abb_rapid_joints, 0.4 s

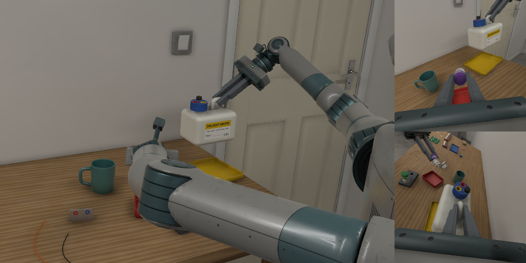R joints -25 81 60 60 108 -91 100, 459 -820 1068, 69 33 -64, 62 -73 29, 15. L joints 90 -21 -106 57 123 -11 154, 598 -499 969, 13 -91 -39, -99 -14 0, 31. Torso joints 640. Camera 349 800 1517, 10 -94 -33, -99 -13 7
T_ROB_R: MoveAbsJ [-24.7,80.7,60.1,59.7,108.4,-90.5,99.8], vmax, fine, tool0;
T_ROB_R: g_MoveTo 14.7;
T_ROB_L: MoveAbsJ [89.8,-21.3,-105.5,56.9,122.5,-10.8,154.1], vmax, fine, tool0;
T_ROB_L: g_MoveTo 30.8;
Set_torso [639.7];

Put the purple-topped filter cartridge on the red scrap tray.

T_ROB_R: MoveAbsJ [-25.0,80.6,60.1,59.7,108.6,-90.2,99.5], vmax, fine, tool0;
T_ROB_R: g_MoveTo 0.0;
T_ROB_L: MoveAbsJ [89.3,-21.3,-105.3,56.6,122.3,-10.9,153.8], vmax, fine, tool0;
T_ROB_L: g_MoveTo 0.8;
Set_torso [595.8];
